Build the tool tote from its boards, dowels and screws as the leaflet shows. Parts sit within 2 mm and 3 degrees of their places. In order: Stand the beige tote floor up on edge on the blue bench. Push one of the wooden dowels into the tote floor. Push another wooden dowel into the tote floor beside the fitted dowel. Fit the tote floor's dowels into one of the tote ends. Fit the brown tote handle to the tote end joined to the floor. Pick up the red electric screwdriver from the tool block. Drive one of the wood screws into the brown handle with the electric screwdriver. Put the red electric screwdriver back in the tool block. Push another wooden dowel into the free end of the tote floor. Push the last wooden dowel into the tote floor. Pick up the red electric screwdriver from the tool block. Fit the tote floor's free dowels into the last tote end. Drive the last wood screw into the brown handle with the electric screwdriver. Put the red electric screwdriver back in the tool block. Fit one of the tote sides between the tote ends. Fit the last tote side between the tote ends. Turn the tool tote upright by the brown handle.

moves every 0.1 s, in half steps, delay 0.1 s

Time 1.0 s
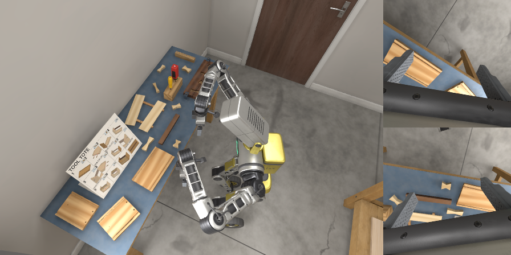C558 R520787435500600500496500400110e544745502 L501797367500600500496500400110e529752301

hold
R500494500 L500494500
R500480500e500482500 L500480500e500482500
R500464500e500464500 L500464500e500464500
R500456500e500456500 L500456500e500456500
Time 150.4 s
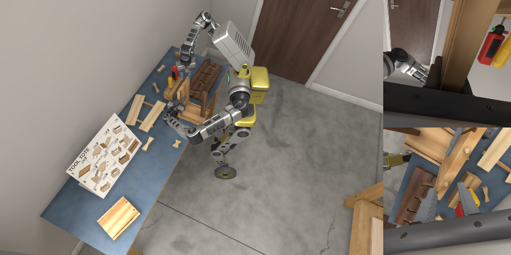C558 R499789527499600498404499472036e527732595 L496824519543500590410501543018e513790420

R466526577503532499517
R466532583503536499500
R464534582502536501500
R464534582502536501500e519518537
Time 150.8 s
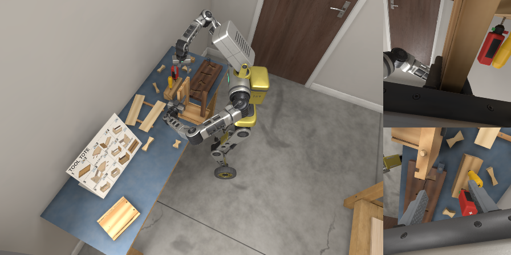C558 R491795545500600500400500498070e531738607 L496824519543500590410501543018e513790420

R465532581503536499500
R465530581504536500500
R467534580504534500500
R474536565502528501500
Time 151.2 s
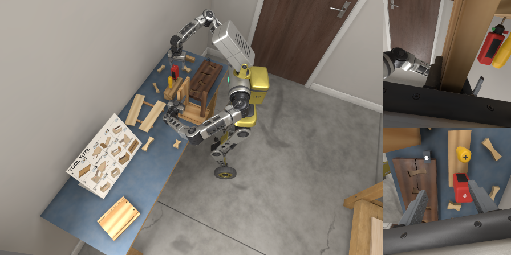C558 R483802564501600502403500525070e534742614 L496824519543500590410501543018e513790420

R480536546500520500500
R490522524502510501500
R497508507
R500498500500500500500
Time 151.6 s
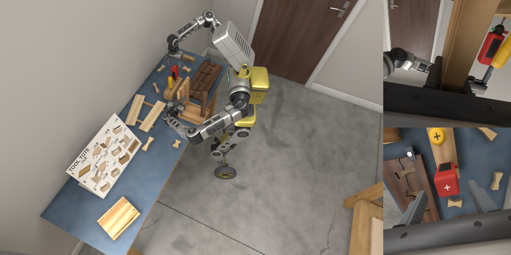C558 R479808572501600502407500537070e535745616 L496824519543500590410501543018e513790420

hold
hold
hold
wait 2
R499528497
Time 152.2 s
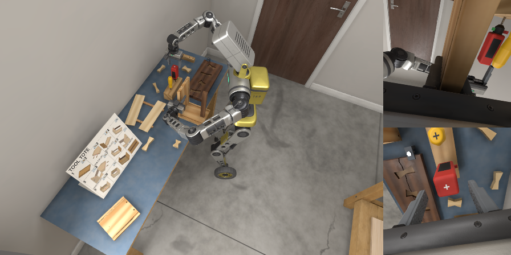C558 R479808572501600502407500537070e535745616 L496824519543500590410501543018e513790420

R499554497e492512499
R501566498
R500564500
R500564500
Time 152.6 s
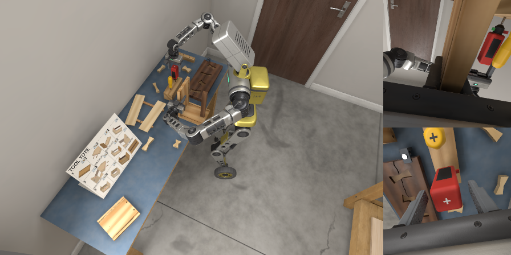C558 R479821572501600502407500537070e532749615 L496824519543500590410501543018e513790420

R500560500
R500536500
hold
R500500500
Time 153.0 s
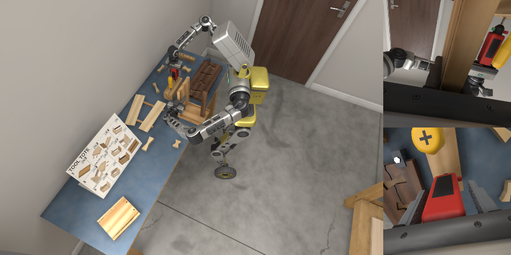C558 R479829572501600502407500537070e531753615 L496824519543500590410501543018e513790420

R500500500500502500460
R500500500500502500460
R500500500500500500460
R500500500500500500490
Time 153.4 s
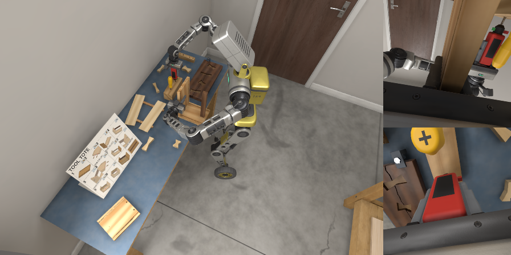C558 R479829572501600502408500538042e531753615 L496824519543500590410501543018e513790420

R500500500500500500490
R500500500500500500490
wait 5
R500472500
R500444500 L500496500
R500432500 L498468495499500502500
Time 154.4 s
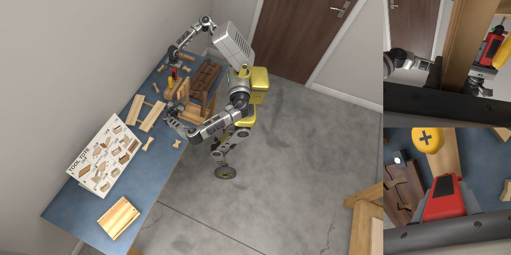C558 R479825572501600502408501538042e532751616 L496824519543500590410501543018e513790420

R500434504 L494434489499500506500e500454480
R501440513 L483412473502500521500
R502450525 L476412459503498534500
R501462542502500501500e522486514 L470412450504498541500
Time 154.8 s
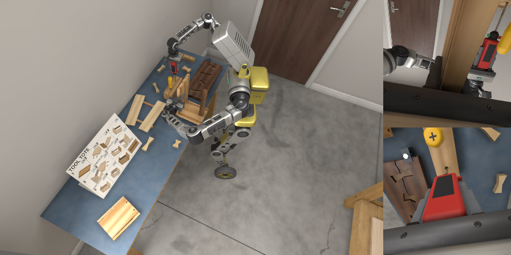C558 R479812574501600501408501538042e535747617 L494810514542506591410489542018e515778413

R500470555e528492521 L468416449506498542500
R501484572e532504527 L470426454506496542500
R501494588 L475436463505492544500
R501498597 L479450473503490543500
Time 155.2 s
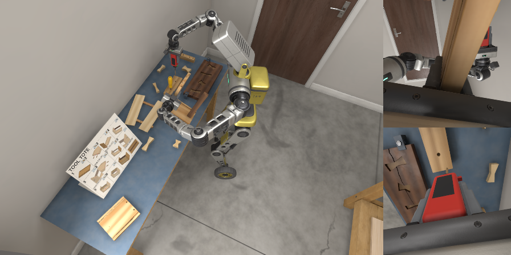C558 R479807587501600502408500538042e542747623 L487794504536517592418459539018e521769405

R501500601500500500500 L481462479503488543500
R503504602 L486476487506486542500
R502504604 L490488493507484544500
R502502604500500500500e521512516 L493494497505484544500
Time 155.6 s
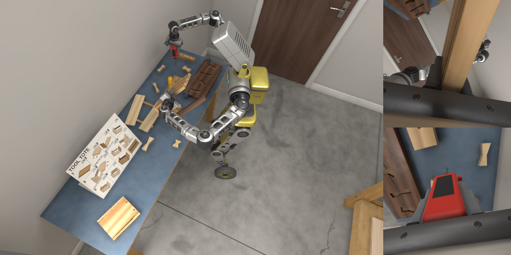C558 R479808610501600501407500538042e549752629 L483787500519524595433432530018e528767399

R501502603499500502500e517508512 L492496499503482543500
R501502601e509510508 L492496499505482544500
R501504601e501508503 L494496499505482544500
R501502601 L494496499505482544500
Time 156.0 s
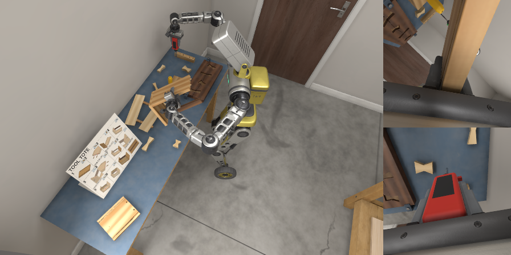C558 R480809633500600500407500538042e551754631 L481787500497523597457412520018e534769394

R501502603500500500500 L495494498504482545500
R500504600 L493494495504482545500
R500506590 L493494495502484545500
R500518559 L493494495501486546500
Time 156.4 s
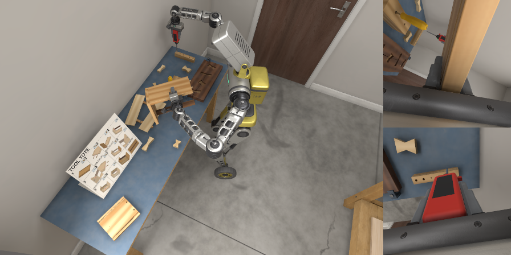C558 R480810655501600500408501538042e545757628 L479786499476516596486402513018e539774391

R500530530 L494490493500488550500
R498522510 L496490489498488549500
L493490486496488549500
L495488487494490548500
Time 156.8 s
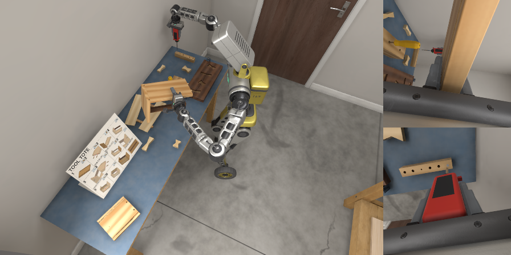C558 R480816662501600500408500538042e543760627 L478785497462506593519403514018e543781389

R501496498 L495486487492490549500
L496486485491490551500
L495486482491492551500
L493484477489492550500
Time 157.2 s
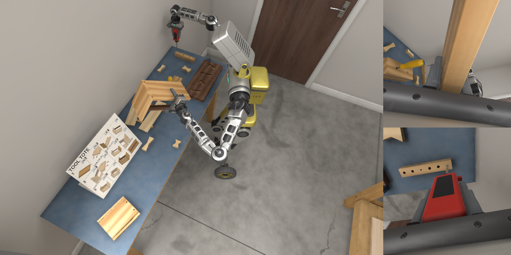C558 R480815662500600500408500538042e543760628 L476784494455497589550416522018e547790389

L491482470485492550500
L491478461483492549500
L488476453480494546500
L486474442476494544500
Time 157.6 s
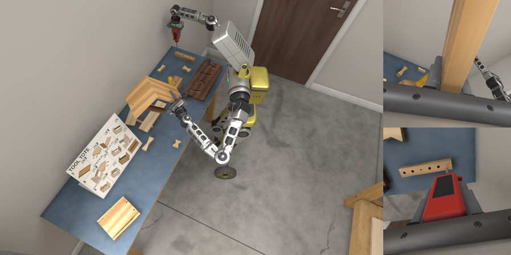C558 R480815662500600500408500538042e543760628 L474781487452491587573441534018e552794388

L484470432473492543500
L483470425470492539500
L481468419468494538500e528462482
L480468417468494538500
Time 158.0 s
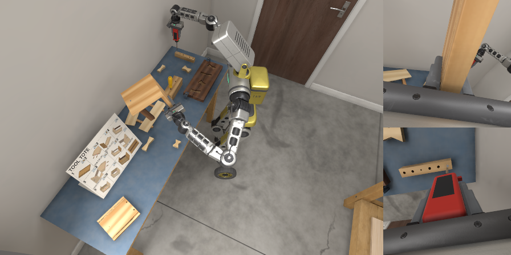C558 R480815662500600500408500538042e543760628 L471776473451495587583469545018e557790385

L480468421471492537500
L489478451483494523500
L496490485494498508500
hold
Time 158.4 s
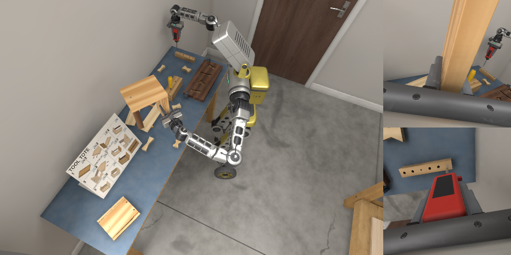C558 R480815662500600500408500538042e543760628 L467771458447501585585498553018e562783383

L501494503500500504500
L502494501501500507500
hold
hold
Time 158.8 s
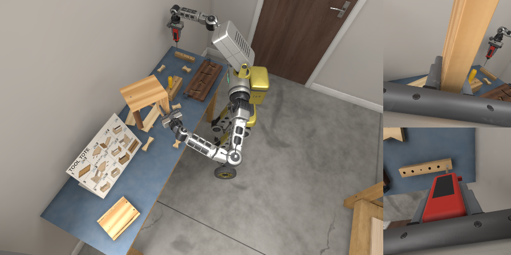C558 R480815662500600500408500538042e543760628 L467771458448500585585500552018e561784383

hold
hold
L502494501
L502494501500500504500
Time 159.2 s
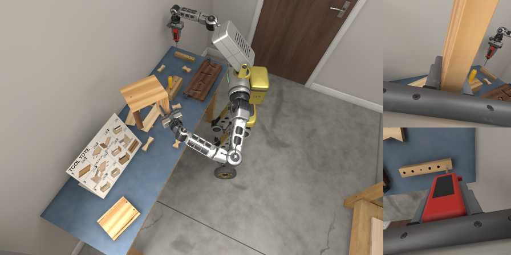C558 R480815662500600500408500538042e543760628 L467771458448501585585499552018e561784383

hold
hold
hold
R503504499
R501508498
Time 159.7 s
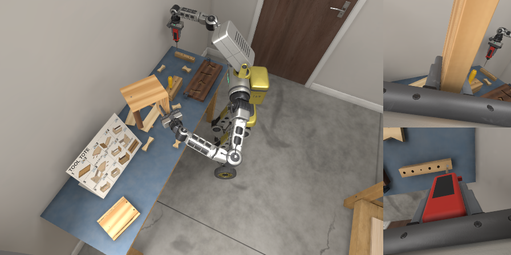C558 R479815662500600500408500538042e543760628 L467771458448500585585500552018e561784383

R500512500
R498512499
R500512500
R500510500
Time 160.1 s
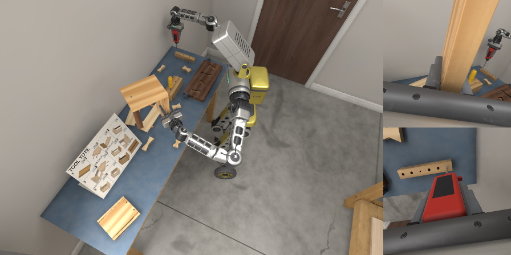C558 R479819661500600500408500538042e543761628 L467771458448500585585500552018e561784383

R502512501
R502514501
R502512501 L502496501498500504500
hold
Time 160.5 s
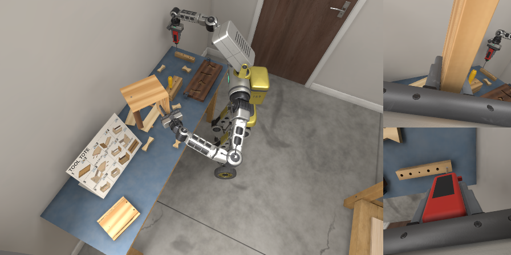C558 R479820661500600501407500538042e543762628 L468771458448500585585500552018e562784383

R501514503
R501512503
R502502501
R504492502
